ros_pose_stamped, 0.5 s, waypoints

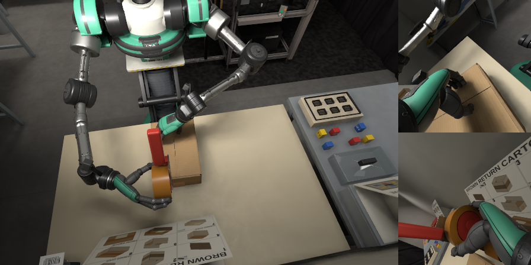R 687 -14 1060, -23 97 -4, 97 23 -6, 96, tips 15 -8 123, 20 112 120, 3 113 122, -14 109 121, -28 105 102. L 441 26 918, 1 0 -100, 2 100 0, 53, tips 15 -16 124, 20 -83 125, 4 -83 125, -12 -86 122, -27 -88 109. Base. Camera 924 60 1711, -50 9 -86, 17 98 0
right_pose: {position: {x: 0.6875, y: -0.0144, z: 1.0602}, orientation: {x: -0.464, y: -0.553, z: -0.411, w: 0.556}}
right_gripper: {position: 0.0960}
right_thumb: {thumb_x: 0.0148, thumb_y: -0.0081, thumb_z: 0.1233}
right_index: {index_x: 0.0201, index_y: 0.1115, index_z: 0.1199}
right_middle: {middle_x: 0.0031, middle_y: 0.1128, middle_z: 0.1219}
right_ring: {ring_x: -0.0136, ring_y: 0.1092, ring_z: 0.1207}
right_little: {little_x: -0.0278, little_y: 0.1051, little_z: 0.1017}
left_pose: {position: {x: 0.4412, y: 0.0264, z: 0.9184}, orientation: {x: 0.011, y: 1.000, z: -0.001, w: 0.004}}
left_gripper: {position: 0.0528}
left_thumb: {thumb_x: 0.0148, thumb_y: -0.0156, thumb_z: 0.1238}
left_index: {index_x: 0.0200, index_y: -0.0834, index_z: 0.1249}
left_middle: {middle_x: 0.0037, middle_y: -0.0834, middle_z: 0.1247}
left_ring: {ring_x: -0.0121, ring_y: -0.0857, ring_z: 0.1215}
left_little: {little_x: -0.0272, little_y: -0.0875, little_z: 0.1092}
base: {forward: 0.0000, left: 0.0000, turn_left: 0.000}

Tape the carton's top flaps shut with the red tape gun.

right_pose: {position: {x: 0.6994, y: 0.0243, z: 1.0530}, orientation: {x: -0.472, y: -0.523, z: -0.425, w: 0.568}}
right_gripper: {position: 0.0901}
right_thumb: {thumb_x: 0.0143, thumb_y: 0.0264, thumb_z: 0.1243}
right_index: {index_x: 0.0171, index_y: 0.0955, index_z: 0.1239}
right_middle: {middle_x: 0.0051, middle_y: 0.0967, middle_z: 0.1241}
right_ring: {ring_x: -0.0095, ring_y: 0.0952, ring_z: 0.1236}
right_little: {little_x: -0.0281, little_y: 0.1050, little_z: 0.1018}
left_pose: {position: {x: 0.4400, y: 0.0295, z: 0.9083}, orientation: {x: 0.013, y: 1.000, z: 0.003, w: 0.000}}
left_gripper: {position: 0.0588}
left_thumb: {thumb_x: 0.0155, thumb_y: -0.0099, thumb_z: 0.1244}
left_index: {index_x: 0.0208, index_y: -0.0837, index_z: 0.1252}
left_middle: {middle_x: 0.0036, middle_y: -0.0844, middle_z: 0.1249}
left_ring: {ring_x: -0.0121, ring_y: -0.0859, ring_z: 0.1215}
left_little: {little_x: -0.0273, little_y: -0.0874, little_z: 0.1088}
base: {forward: 0.0000, left: -0.0001, turn_left: 0.000}
